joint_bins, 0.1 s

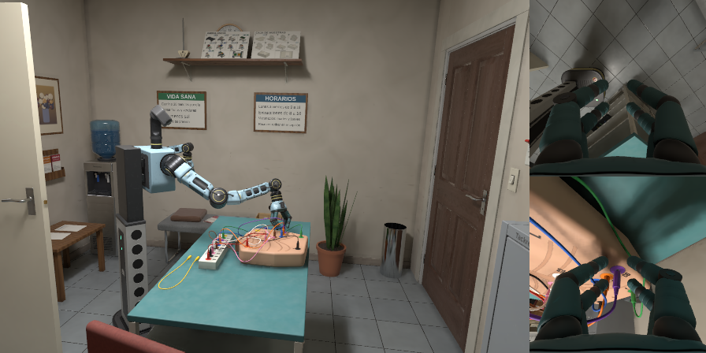R joints 37 40 -1 63 8 -100 -16, 490 -604 100, -7 -42 -91, 99 -10 -3, 24, tips 18 -20 131, 19 20 131, -19 22 131, -19 -22 131. L joints 60 78 -52 128 87 -104 -133, 372 318 207, 0 10 -100, 100 -1 0, 24, tips 19 20 131, 19 -20 131, -19 -20 131, -19 21 132. Torso joints 726. Base. Camera -598 -1904 693, 59 79 -19, 80 -59 2

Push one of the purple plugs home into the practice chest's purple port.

132 129 130 124 131 127 124 55 128 128 128 128 128 128 128 128 128 128 128 128 128 128 128 128 128 128 128 54 128 128 128 128 128 128 128 128 128 128 128 128 128 128 128 128
